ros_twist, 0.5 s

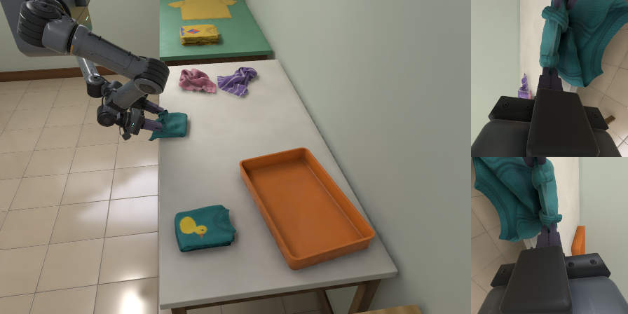R 303 -60 53, 88 17 -43, 44 0 90, 5. L 304 59 53, 88 -18 -43, -44 1 -90, 5. Base. Camera 477 -1369 933, 9 77 -63, 99 -11 0

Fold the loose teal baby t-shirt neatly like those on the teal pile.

right_twist: {linear: {x: -0.004, y: 0.000, z: -0.007}, angular: {x: 0.00, y: -0.03, z: 0.00}}
right_gripper: {position: 0.004}
left_twist: {linear: {x: -0.004, y: 0.000, z: -0.006}, angular: {x: -0.01, y: -0.02, z: 0.00}}
left_gripper: {position: 0.003}
cmd_vel: {linear: {x: 0.000, y: 0.000}, angular: {z: 0.000}}
